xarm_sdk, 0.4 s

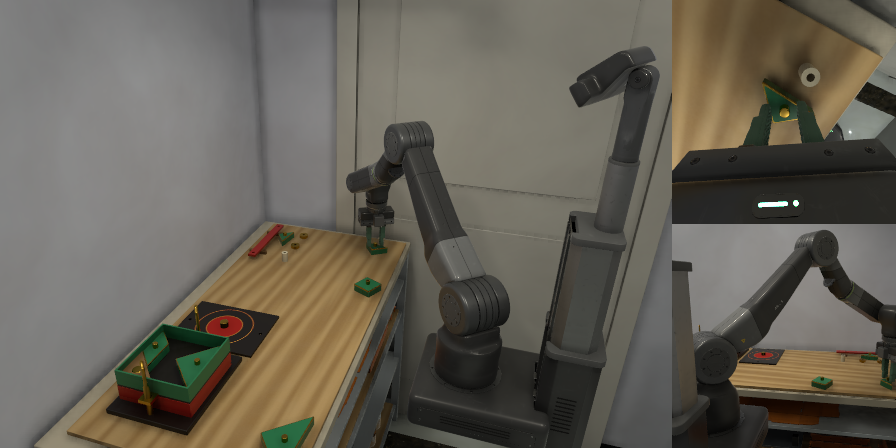R 422 -519 49, 0 0 -100, -88 -48 0, 30. Base. Camera 19 1073 896, 29 -85 -43, -95 -32 0
arm.set_servo_cartesian([421.9, -519.3, 48.8, 179.8, 0.0, -61.2])
arm.set_gripper_position(234)
base.move(0.0, 0.0, 0.0)

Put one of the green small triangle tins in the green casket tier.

arm.set_servo_cartesian([422.2, -519.0, 48.7, 180.3, -0.1, -61.2])
arm.set_gripper_position(3)
base.move(-0.1, -0.2, 0.0)
